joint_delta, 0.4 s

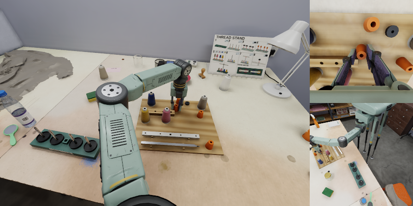R joints -17 95 95 77 84 86 -48, 793 -221 790, 0 0 -100, -21 -98 0, 29. Torso joints 609. Base. Camera 238 -12 1345, 73 -11 -67, -15 -99 0

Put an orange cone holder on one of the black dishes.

R500504497500496504500471 B500500500
